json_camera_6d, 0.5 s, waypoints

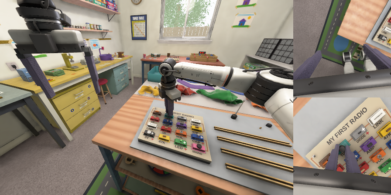R 128 83 551, 16 80 58, 36 50 -79, 18. L -236 -21 321, 0 85 53, 97 -12 19, 128. Base. Camera 429, 0 -85 -53
{"right": {"position": [0.128, 0.083, 0.551], "rotation": [0.921, -0.332, 0.205, 0.356, 0.497, -0.791], "gripper": 0.018}, "left": {"position": [-0.236, -0.021, 0.321], "rotation": [-0.224, -0.516, 0.827, 0.975, -0.119, 0.190], "gripper": 0.128}, "base": [0.000, 0.000, 0.000]}

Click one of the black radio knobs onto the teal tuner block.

{"right": {"position": [0.128, 0.086, 0.552], "rotation": [0.921, -0.329, 0.209, 0.356, 0.490, -0.796], "gripper": 0.033}, "left": {"position": [-0.236, -0.021, 0.321], "rotation": [-0.224, -0.517, 0.826, 0.975, -0.119, 0.190], "gripper": 0.128}, "base": [0.000, 0.000, 0.000]}
